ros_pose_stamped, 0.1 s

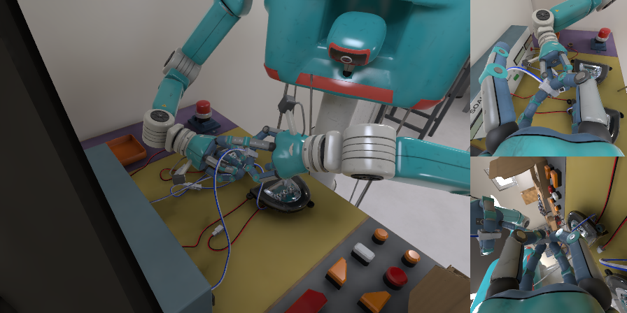R 356 -152 1001, -5 97 -25, -88 -16 -44, 12, tips 0 -16 123, 11 0 121, 0 10 121, -15 0 123. L 390 -124 1079, -14 -89 -44, -80 -16 58, 9, tips 0 12 111, 76 0 121, 0 -10 111, -76 0 122. Base. Camera 774 15 1403, -71 -31 -63, -42 91 3
right_pose: {position: {x: 0.3555, y: -0.1516, z: 1.0010}, orientation: {x: -0.684, y: 0.394, z: 0.332, w: 0.516}}
right_gripper: {position: 0.0124}
right_thumb: {thumb_x: 0.0000, thumb_y: -0.0156, thumb_z: 0.1229}
right_index: {index_x: 0.0110, index_y: 0.0000, index_z: 0.1215}
right_middle: {middle_x: 0.0000, middle_y: 0.0102, middle_z: 0.1214}
right_ring: {ring_x: -0.0149, ring_y: 0.0000, ring_z: 0.1233}
left_pose: {position: {x: 0.3899, y: -0.1245, z: 1.0786}, orientation: {x: 0.740, y: -0.414, z: 0.186, w: 0.496}}
left_gripper: {position: 0.0086}
left_thumb: {thumb_x: 0.0000, thumb_y: 0.0115, thumb_z: 0.1107}
left_index: {index_x: 0.0756, index_y: 0.0000, index_z: 0.1214}
left_middle: {middle_x: 0.0000, middle_y: -0.0105, middle_z: 0.1105}
left_ring: {ring_x: -0.0760, ring_y: 0.0000, ring_z: 0.1219}
base: {forward: 0.0000, left: 0.0000, turn_left: 0.000}

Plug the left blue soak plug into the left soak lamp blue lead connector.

right_pose: {position: {x: 0.3518, y: -0.1502, z: 1.0042}, orientation: {x: -0.656, y: 0.416, z: 0.341, w: 0.529}}
right_gripper: {position: 0.0000}
right_thumb: {thumb_x: 0.0000, thumb_y: -0.0076, thumb_z: 0.1188}
right_index: {index_x: 0.0041, index_y: 0.0000, index_z: 0.1174}
right_middle: {middle_x: 0.0000, middle_y: 0.0036, middle_z: 0.1179}
right_ring: {ring_x: -0.0021, ring_y: 0.0000, ring_z: 0.1173}
left_pose: {position: {x: 0.3920, y: -0.1344, z: 1.0828}, orientation: {x: 0.724, y: -0.418, z: 0.193, w: 0.514}}
left_gripper: {position: 0.0000}
left_thumb: {thumb_x: 0.0000, thumb_y: 0.0009, thumb_z: 0.1027}
left_index: {index_x: 0.0753, index_y: 0.0000, index_z: 0.1216}
left_middle: {middle_x: 0.0000, middle_y: 0.0059, middle_z: 0.0979}
left_ring: {ring_x: -0.0757, ring_y: 0.0000, ring_z: 0.1220}
base: {forward: 0.0000, left: 0.0000, turn_left: 0.001}
